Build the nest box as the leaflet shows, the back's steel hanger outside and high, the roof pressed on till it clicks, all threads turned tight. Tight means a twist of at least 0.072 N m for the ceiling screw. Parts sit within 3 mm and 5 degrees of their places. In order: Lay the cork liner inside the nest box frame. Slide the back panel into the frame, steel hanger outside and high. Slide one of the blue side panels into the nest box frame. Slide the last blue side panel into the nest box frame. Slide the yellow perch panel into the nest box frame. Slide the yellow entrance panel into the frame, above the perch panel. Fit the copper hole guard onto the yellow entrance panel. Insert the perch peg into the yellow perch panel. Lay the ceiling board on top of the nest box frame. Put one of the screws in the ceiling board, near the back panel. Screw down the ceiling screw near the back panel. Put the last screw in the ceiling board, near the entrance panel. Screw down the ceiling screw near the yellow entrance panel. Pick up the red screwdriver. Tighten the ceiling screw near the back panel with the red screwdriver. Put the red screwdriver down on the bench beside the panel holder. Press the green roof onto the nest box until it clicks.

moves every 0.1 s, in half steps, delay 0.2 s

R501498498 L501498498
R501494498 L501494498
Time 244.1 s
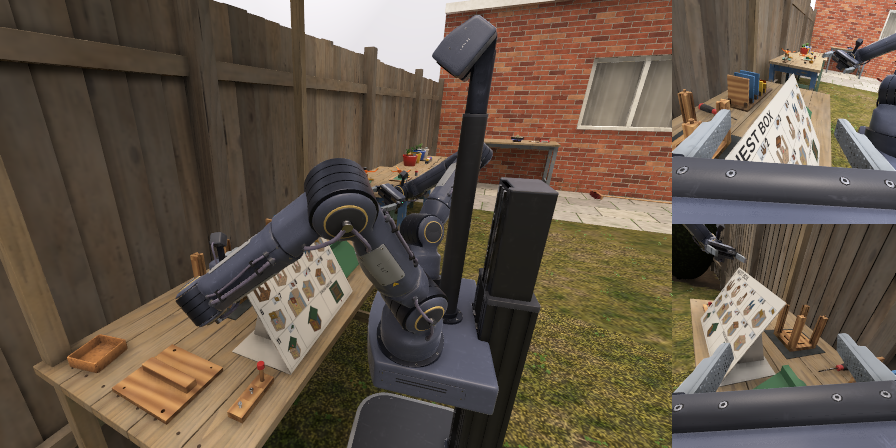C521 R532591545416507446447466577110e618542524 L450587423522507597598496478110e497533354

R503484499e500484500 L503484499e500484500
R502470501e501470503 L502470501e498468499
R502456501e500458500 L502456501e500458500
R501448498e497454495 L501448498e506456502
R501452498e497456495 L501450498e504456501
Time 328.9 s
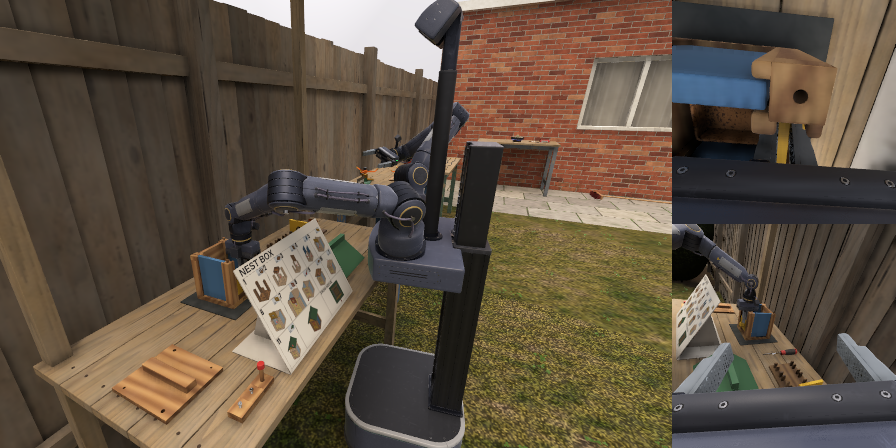C521 R539562619417507445446466577110e624513599 L418643491500600500591500459011e466552438

L503502499
hold
hold
hold
hold
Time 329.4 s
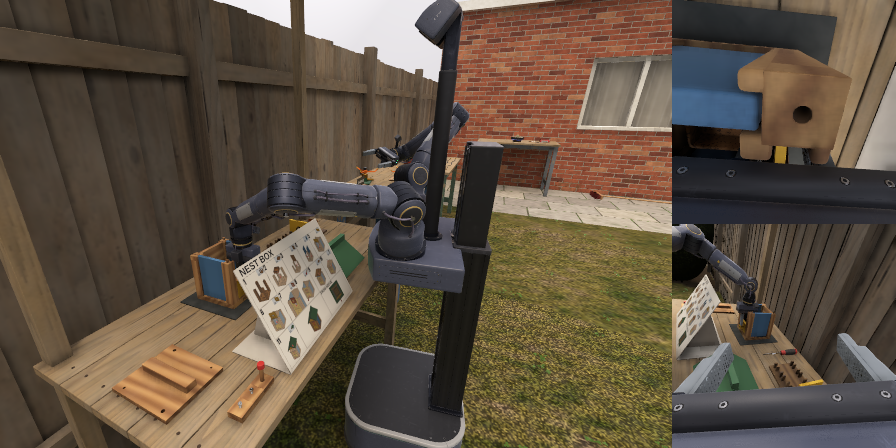C521 R539562619417507445446466577110e624513599 L419646491500600500591500459033e466554438

hold
L500474500
L500448500
L503434499
L503430499
L501416498
L502402501
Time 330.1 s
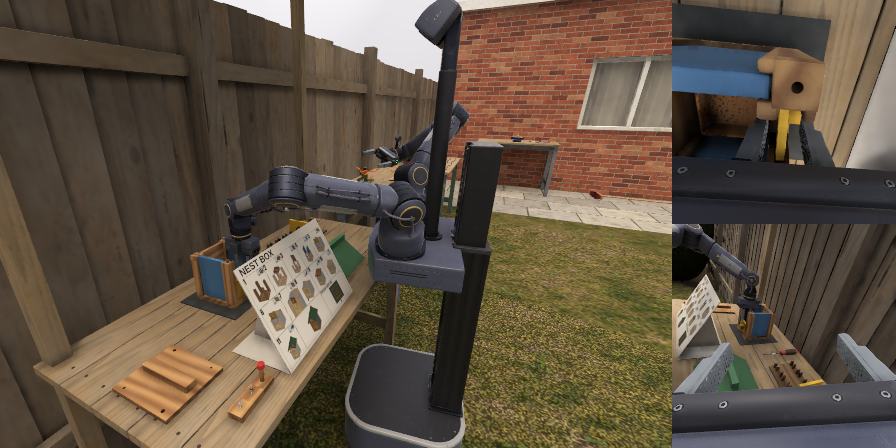C521 R539562619417507445446466577110e624513599 L418637491500600500591500459033e467549437

L508400513503494499500
L513412532507488498500
L523436560512480495500
L531462586515470494500
L535480600516466495500
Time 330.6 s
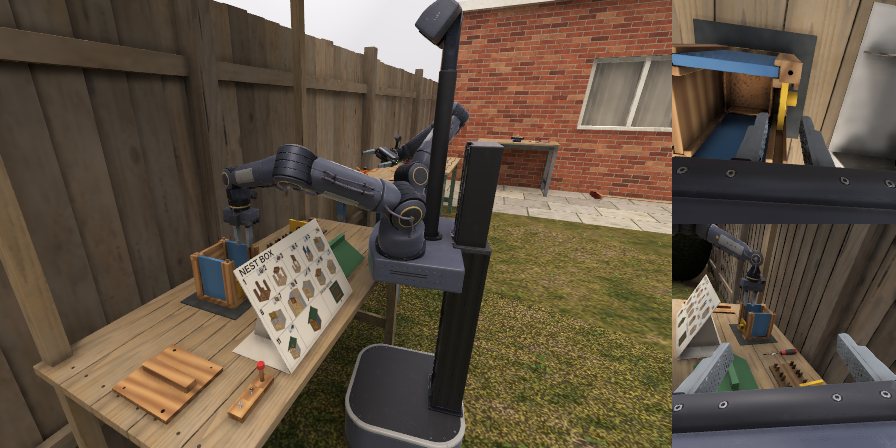C521 R539562619417507445446466577110e624513599 L420612495500600503593501463033e472536437

L538488603518468495503
L536492602518468497500
L537492605519466500500
L535496604519466500500
L534498602518468502500
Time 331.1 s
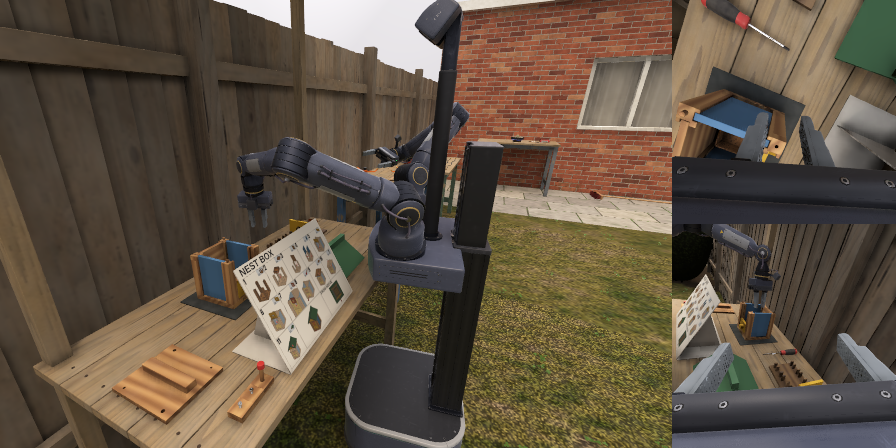C521 R539562619417507445446466577110e624513599 L428606521501598518600500492033e470534446

L534500604518466502500
L534500602518466504500
L532502601519466506500
L531504598519468506500
L532506597517468506500
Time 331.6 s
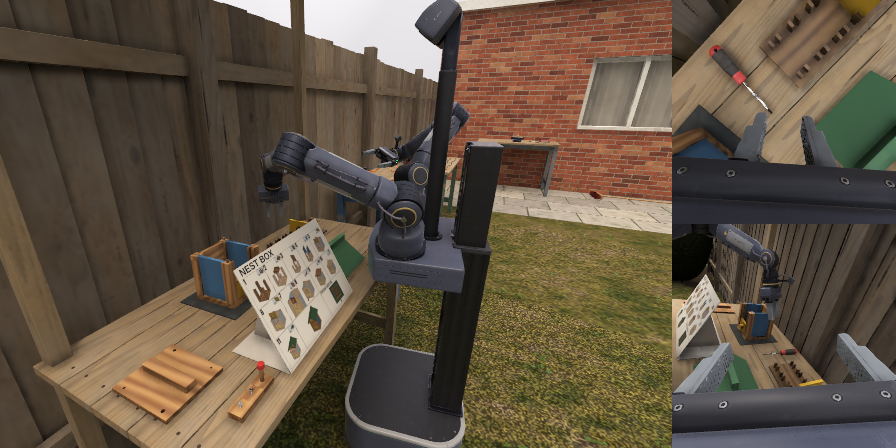C521 R539562619417507445446466577110e624513599 L437606551491594533597500525036e469532460

L531508598516466507500
L530508600518466510500
L531512598516466509500
L530516596515466511500
L528520593515466511500
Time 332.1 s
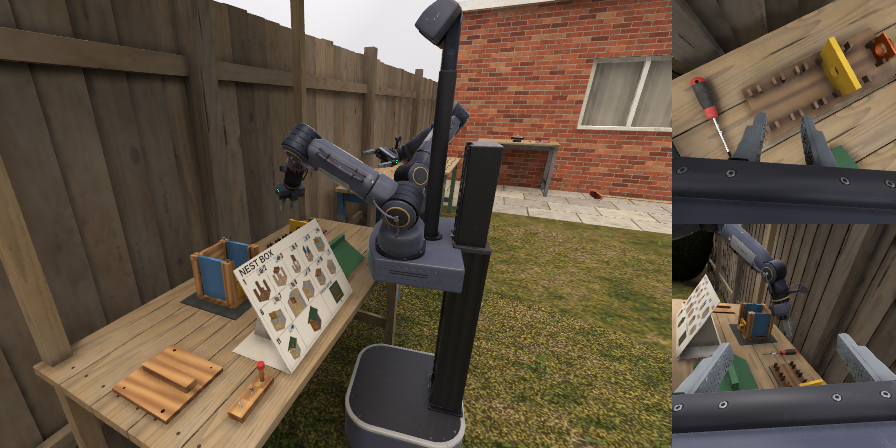C521 R539562619417507445446466577110e624513599 L445608579473587542585501553036e473528483

L529524592515466513500
L526532586512466514500
L521542576512466514500
L516550560510468514500
L511546537507476511500
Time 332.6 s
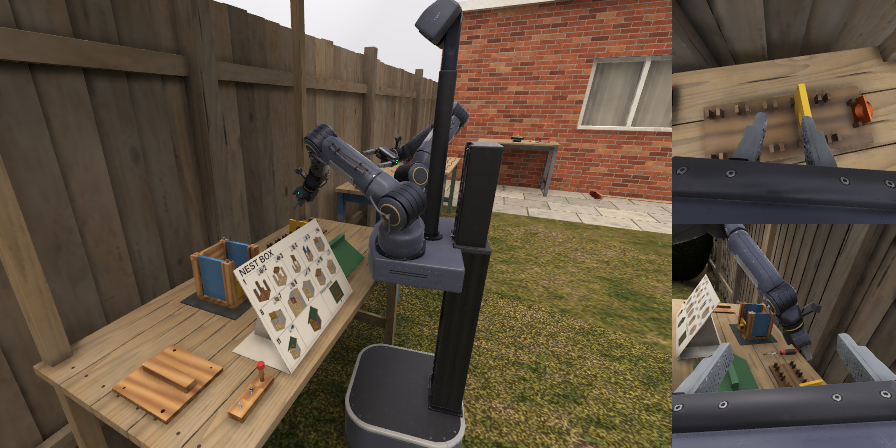C521 R539562619417507445446466577110e624513598 L453615606451577541564500577036e487531514

L506536521506484508500
L500518506504490506500
hold
hold
hold
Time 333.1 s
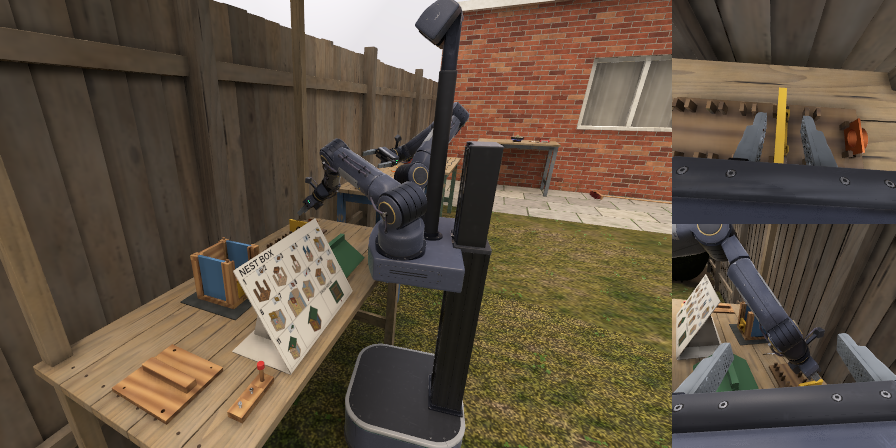C521 R539562619417507445446466577110e624513598 L456626616437569534548500588036e497544530

hold
L501498498
L498508499
L491524501
L486534504
L484538505498500499500
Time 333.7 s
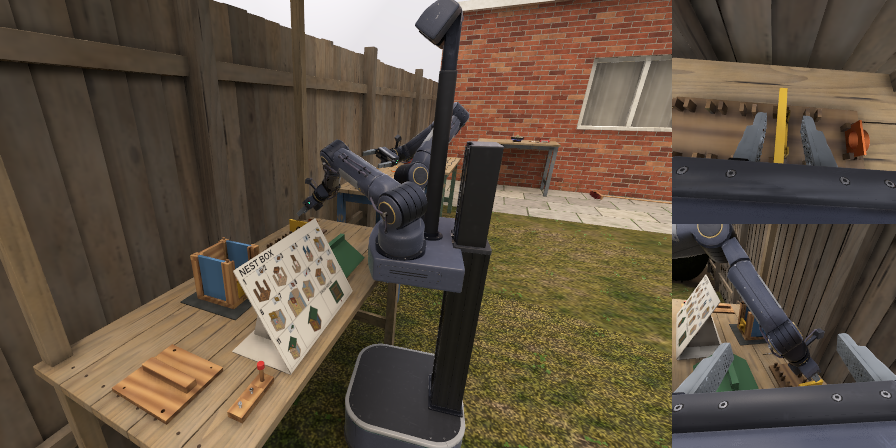C521 R539562619417507445446466577110e624513598 L455628617436569534547500588036e497544530

L485538506
L487536506
L492532504
L498524499
L501514498
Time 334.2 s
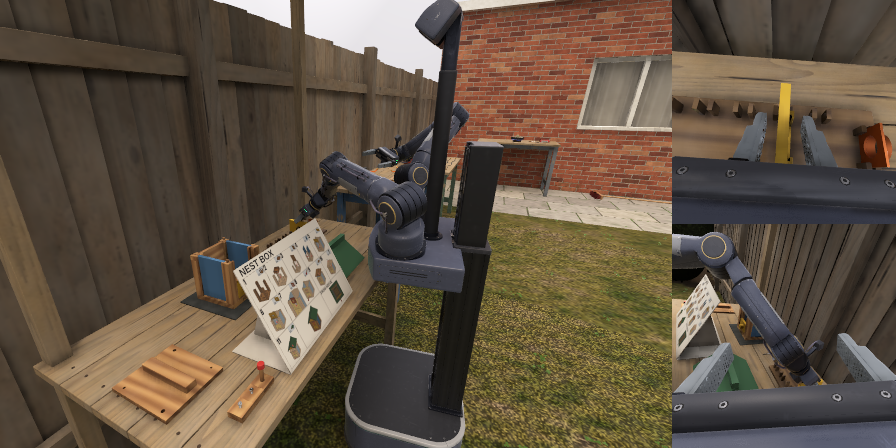C521 R539562619417507445446466577110e624513598 L451638619437570533547501588036e497555533

L501504498
hold
L501498496500500500464
hold
hold
hold
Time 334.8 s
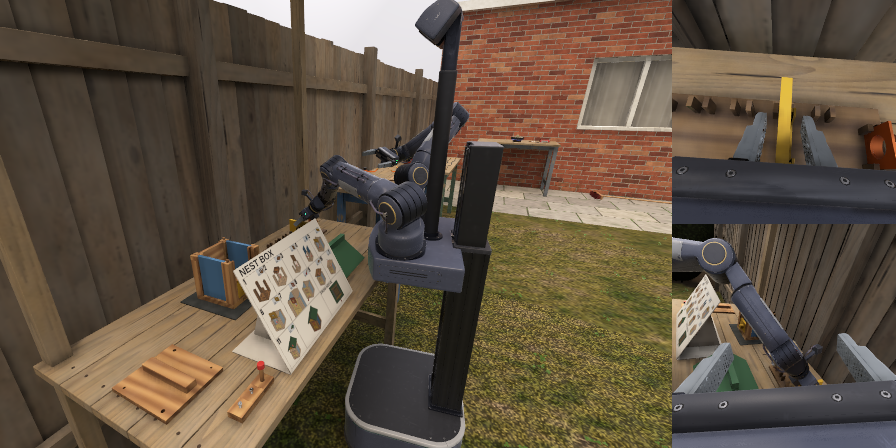C521 R539562619417507445446466577110e624513598 L451641619437570533547501588036e497558533

hold
hold
hold
hold
L503478499
L503454499
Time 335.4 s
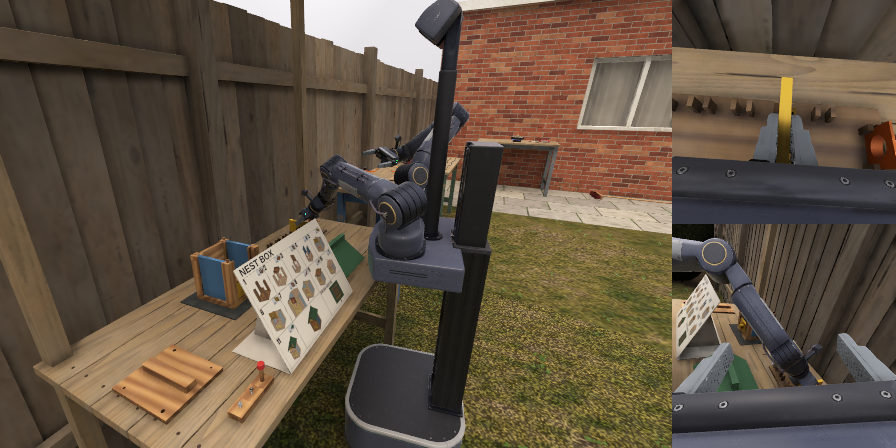C521 R539562619417507445446466577110e624513598 L451641619437570533547501588012e497558533

L501434498
L494424494502502501500
L470422482502512501500
L447428468500520500500
L434432457500524500500
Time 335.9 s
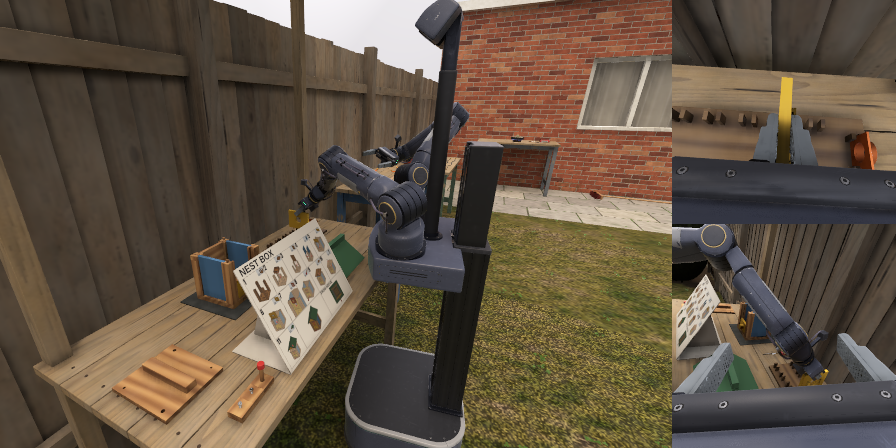C521 R539562619417507445446466577110e624513598 L450627618437569535549500587011e496549530

L436438452501528498500
L433440447500528500500
L435444441500528500500
L441450436500528500500
L441450430500528500500
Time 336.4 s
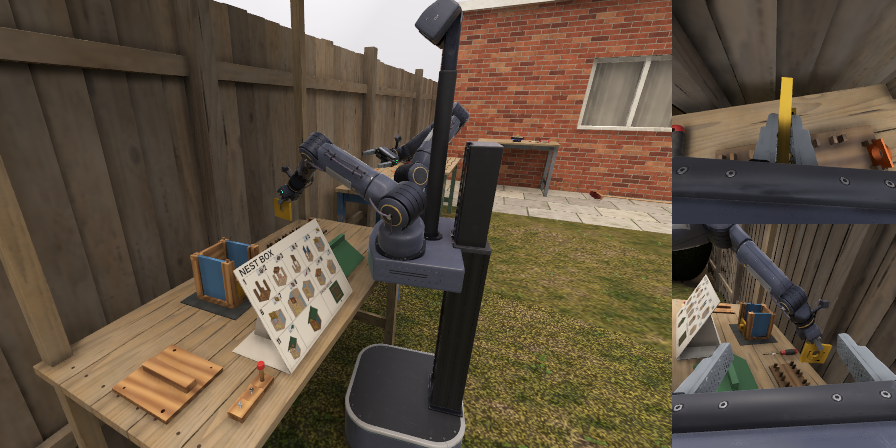C521 R539562619417507445446466577110e624513598 L432610606448570549568500573011e481536510

L446454428500528500500
L448458422500528500500
L451462417500528500500
L453466413502528501500
L458470410501530503500
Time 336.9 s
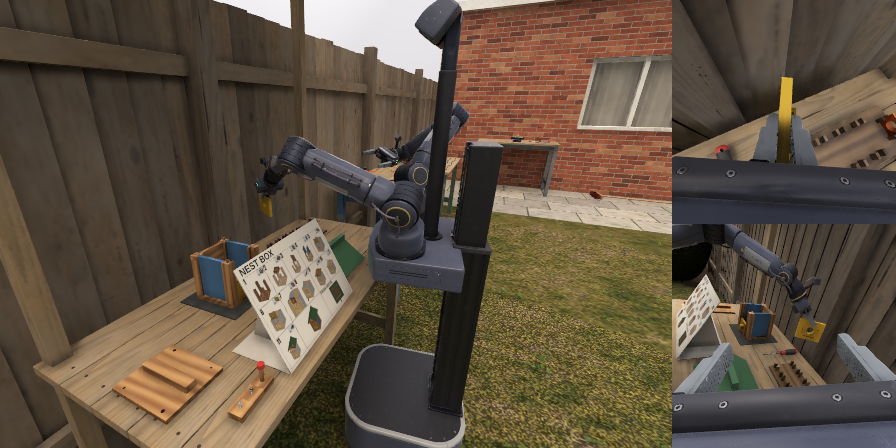C521 R539562619417507445446466577110e624513598 L416597586462570561585500553011e469537483

L463474406499530502500
L470478404500528500500
L474482399500528500500
L478486400500528500500
L481490397500528500500
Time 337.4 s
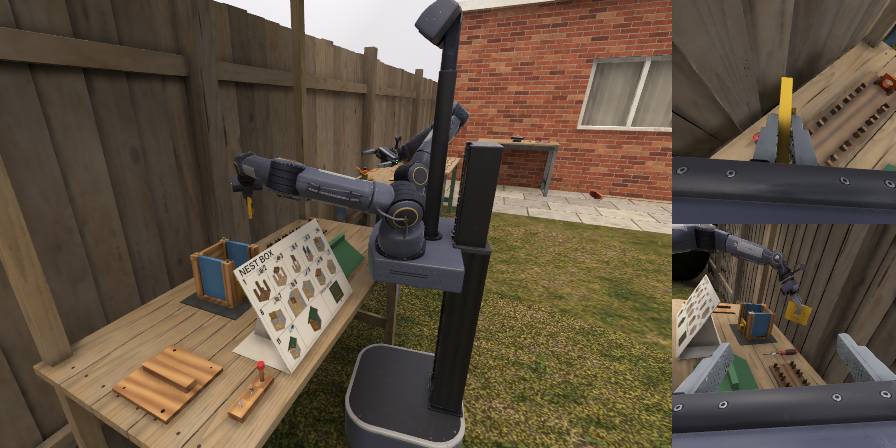C521 R539562619417507445446466577110e624513599 L406590561480570569596500529011e463548458

L490494396499528502500
L494496395499528502500
L501498395500528500500
L507502395500528500500
L512506392498528499500
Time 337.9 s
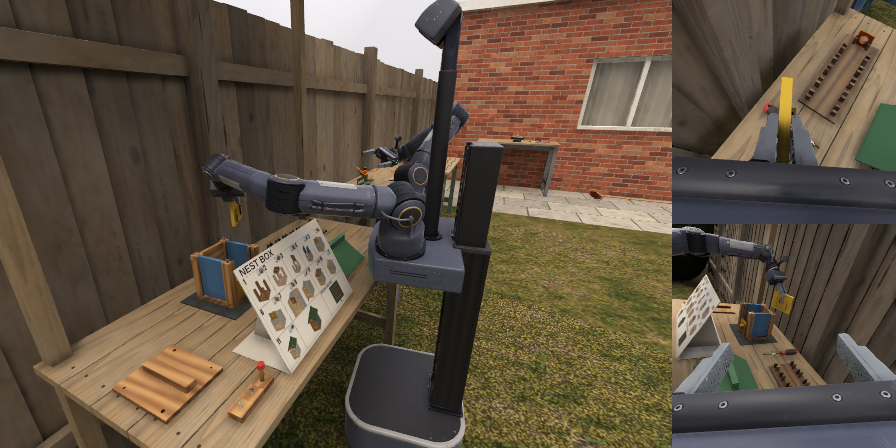C521 R539562619417507445446466577110e624513599 L403588533498569572600500503011e464555442

L518508392498528499500
L525510397500528500500
L531514399500528500500
L535514404498528499500
L537514411498524499500
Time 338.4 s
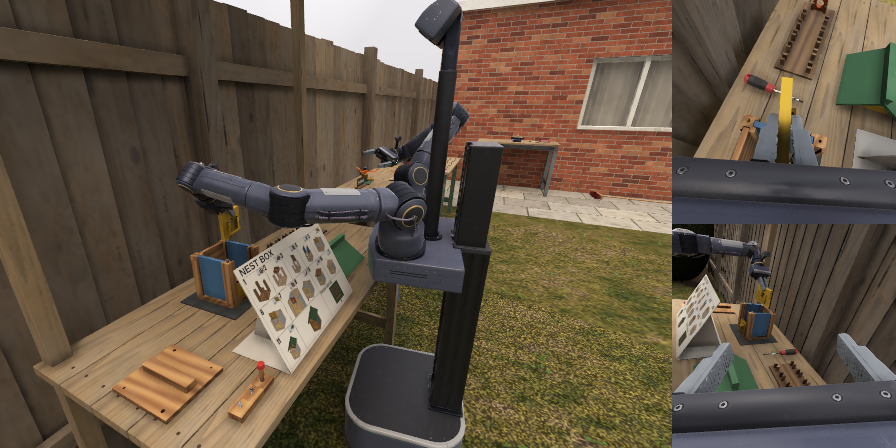C521 R539562619417507445446466577110e624513599 L407590504517569570597500477011e468560431

L532512433498520499500
L526510454498514499500
L514504475498508499500
hold
hold
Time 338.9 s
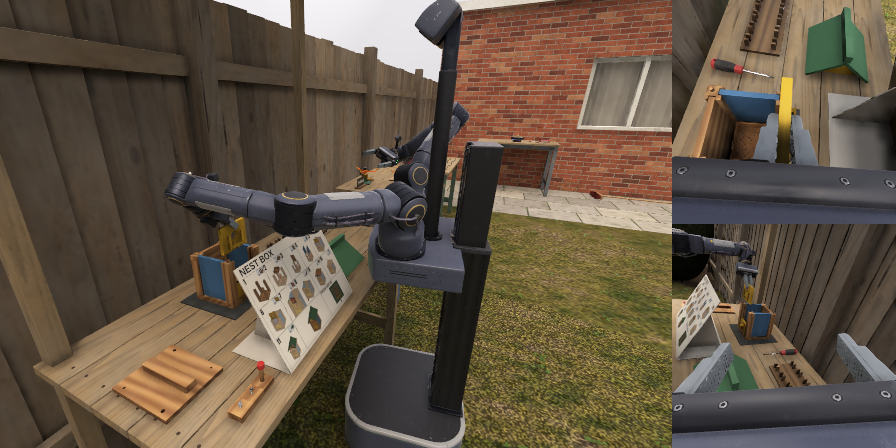C521 R539562619417507445446466577110e624513599 L415594485529569566591500459011e472562422

hold
L509508518
L515516532501498503500
L515520532
L512518523
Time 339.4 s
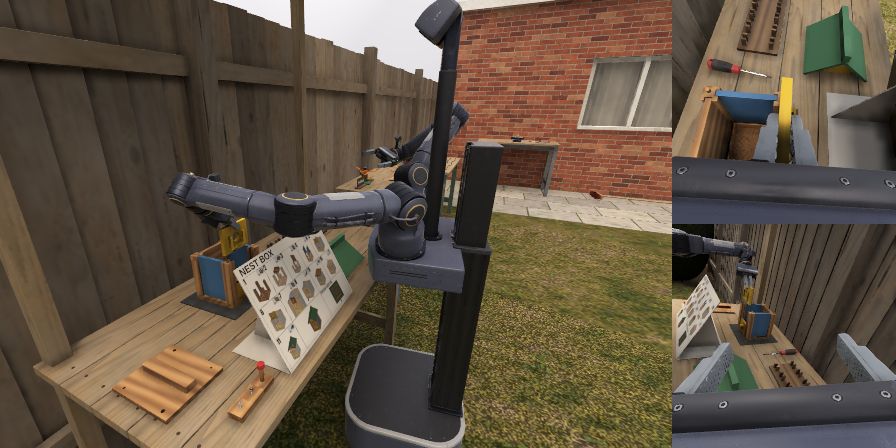C521 R539562619417507445446466577110e624513599 L416595487530569565591500459011e472562422

L508516513
L505516504
L503514499
L503512499
L503514499
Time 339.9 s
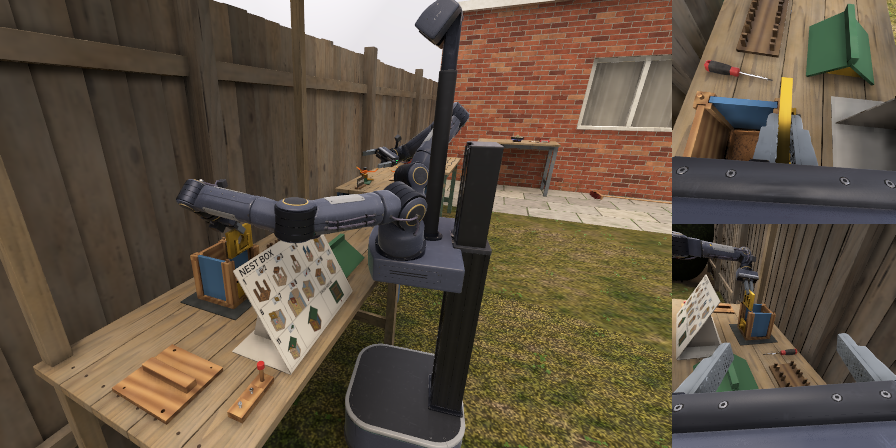C521 R539562619417507445446466577110e624513599 L418600492529569566591500460011e472565421

L501514498
hold
hold
hold
L503518499
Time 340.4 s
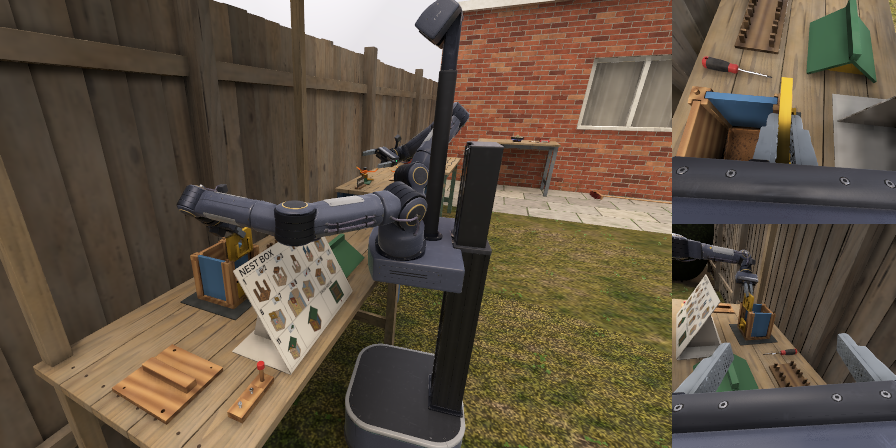C521 R539562619417507445446466577110e624513599 L418604492529569566591500459011e472567421

L503540499
L502552501
L502554501
L502552501
L502544501
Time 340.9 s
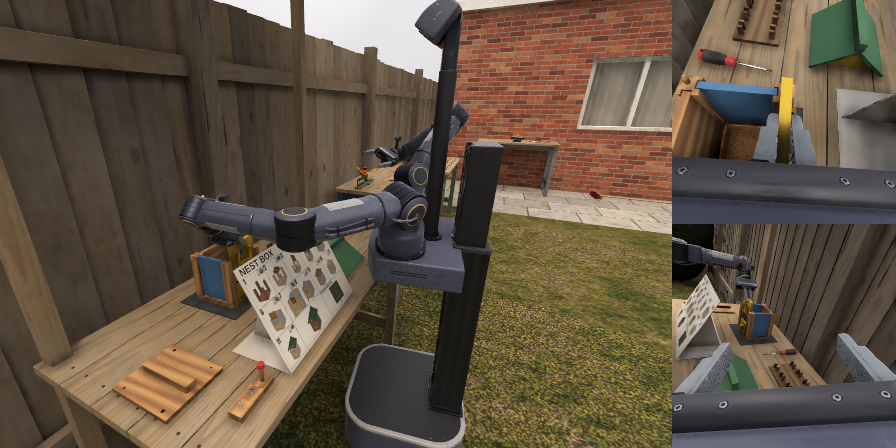C521 R539562619417507445446466577110e624513599 L418613492529569566591500459011e473571420

L502530501
L502522501
L502516501
L502516501500500500524
hold
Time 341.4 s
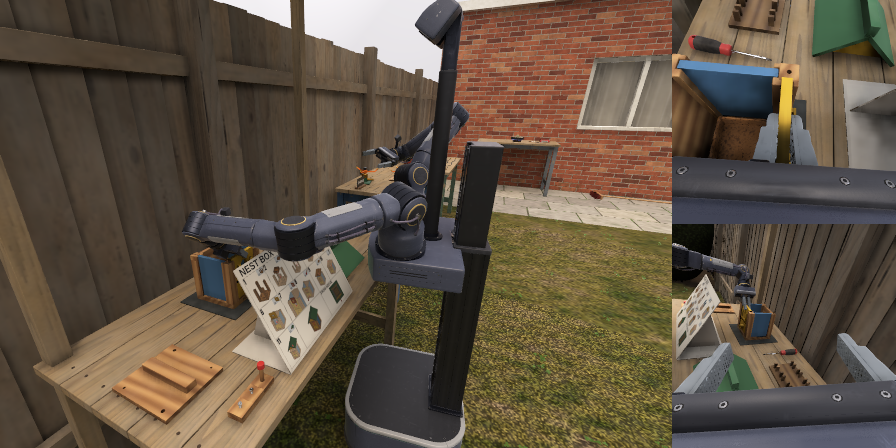C521 R539562619417507445446466577110e624513599 L418623492529570566591500459011e473576421

hold
hold
hold
L503500499
hold
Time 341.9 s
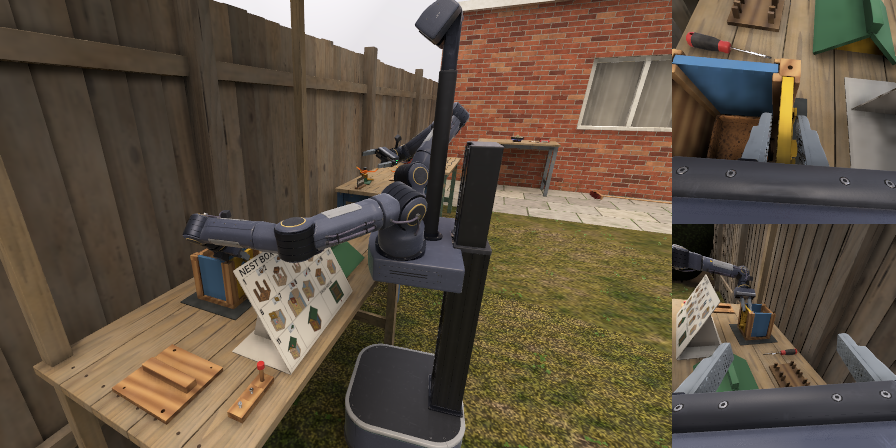C521 R539562619417507445446466577110e624513599 L418624492529570566591500459033e472577421

hold
hold
R501496504506500494500 L501472498
R496494511514500488500 L501444498500498500500
R494492517521500482500 L500422500500492500500
R493490523525502476500e477478488 L498412499502484501500e514448477
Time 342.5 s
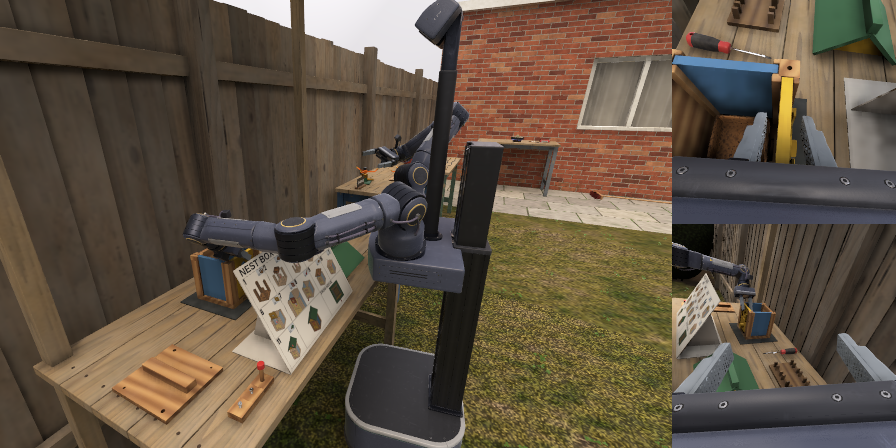C521 R539562619417510445445465576110e623512598 L418622492529570566591500459035e473576421

R490488524525502475500e442448473 L497410495503474499500
R489488526527502475500 L499416491503466499510
R481490525528500471500 L497422484503464499500
R482490528526498473478 L499424479503464499514
R479494531524498472500 L499424470502462501500
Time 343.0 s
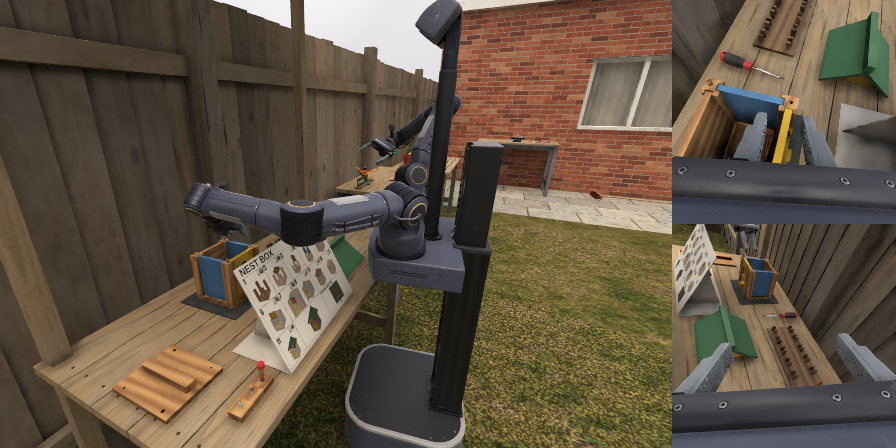C521 R536559626422540452438461568110e610499591 L417600491516569571597500478035e478563413

R474496529524498472460 L499430464502464501500
R467498529524498470460 L500432456504462501500
R465500531524498472461 L500440449504462501500
R458506531524496472500 L500448441503464499500
R452514533522494471500 L502454435503466499500
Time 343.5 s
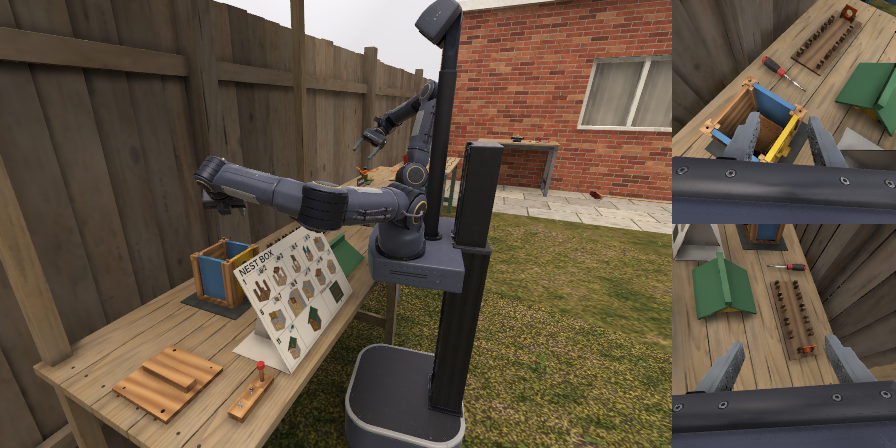C521 R528558634439570463426465558077e595492588 L417580482490567573599501513049e491550402

R440524535521494469500 L502462429502464501500
R436534536521494469500 L503472427502464501500e562484470
R430548534518492472500 L504480423502464501500e562492472
R427562531513490473500 L505490420502464501500e566484477
R432572528509490478500 L505504428501466503500
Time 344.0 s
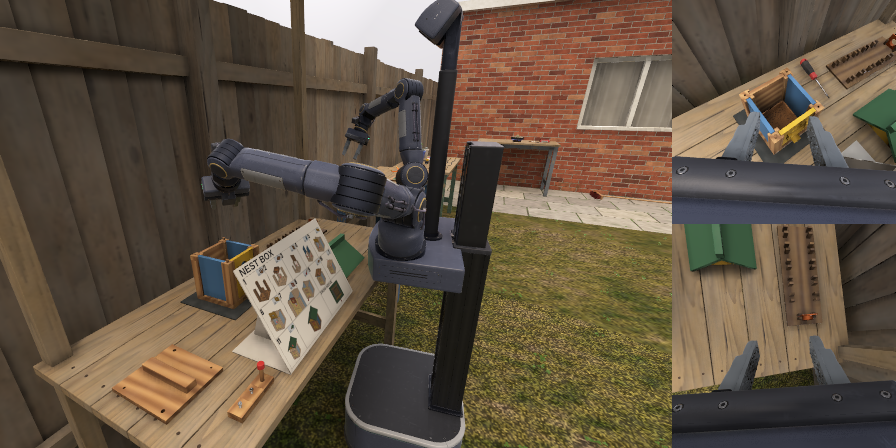C521 R513563643464590477415477547053e567490588 L417569464465566566589500546049e508540394

R435578525506492481500 L504514436501468503500
R439584520502494486500 L505520453502476501500
R441590514501494490500 L502520469502482501500
R448590512498496493500 L502512488500490500500
R453596510495498496500 L503504497
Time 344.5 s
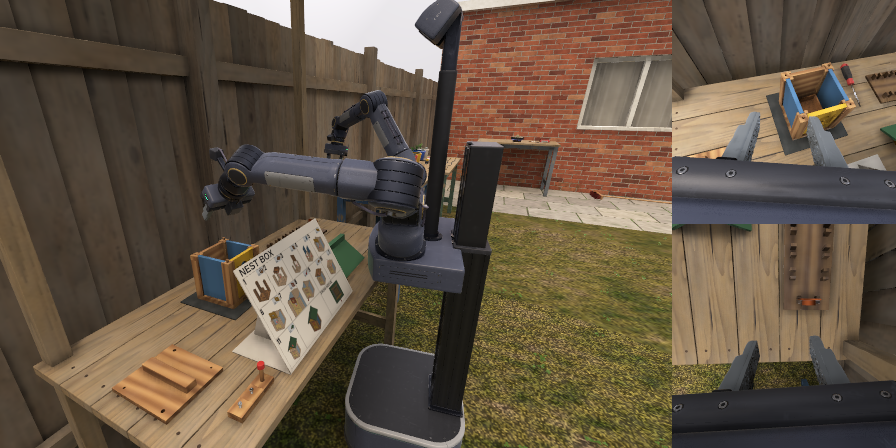C521 R493584650485597482408493538053e534503594 L417571445446565554570500571049e524537389

R458596507492500498500
R461600504492502499500e449578534
R463602503489504503500e459580535
R468600502487506506500e472578539
R474596502487510508500
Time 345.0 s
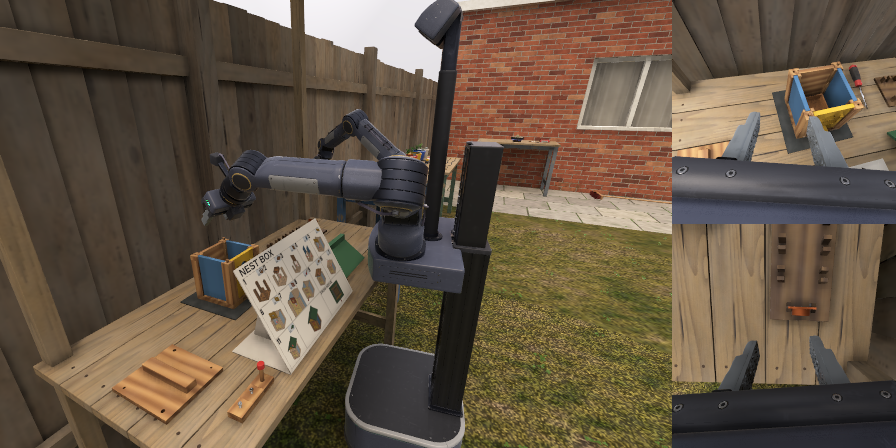C521 R480611652491597476407500537053e518522602 L417573444443565551567500574049e525536389

R479590501487514508500
R484572503487512506500
R491552503492510506500
R496526501
R500506500499502502500 L503498499
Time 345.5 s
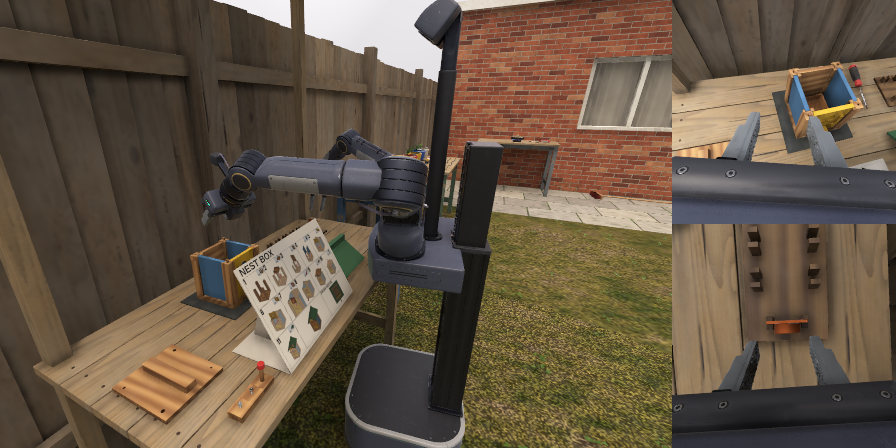C521 R472636653483592465411500545053e514542613 L417573444444565551567500574049e525536389

R503498499
hold
R503502499
R501520496
R500540494
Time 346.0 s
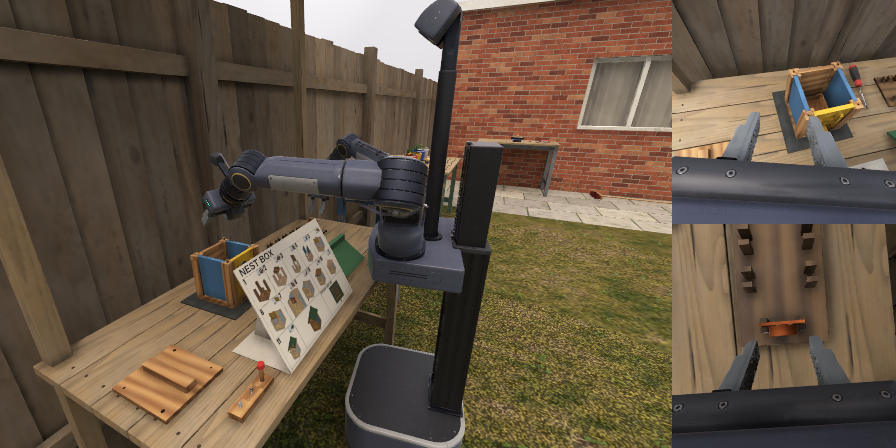C521 R472640653481591464412500547053e514545614 L417573444444565551567500574049e525536389

R498550493
R498550493
R499540496500500500500
R503528499
R503516499
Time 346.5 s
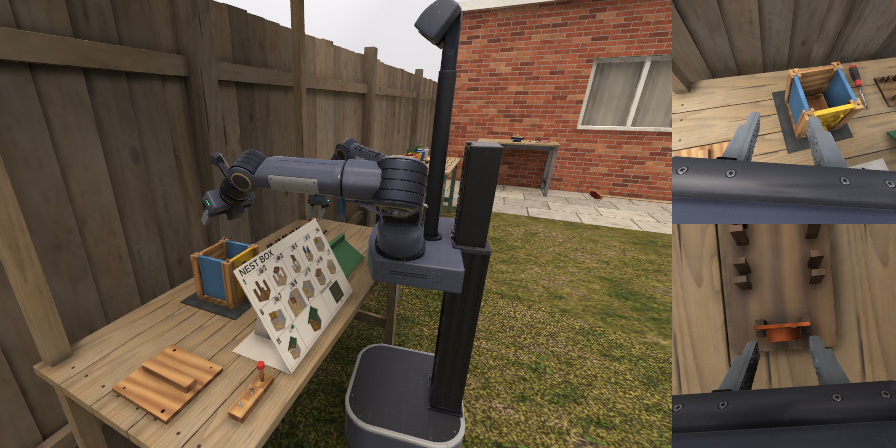C521 R471650651481591464412500547053e512551616 L417573444444565551567500574049e525536389

hold
hold
R502498501500500500460
R502498501500500500460
R502498501500500500460
hold
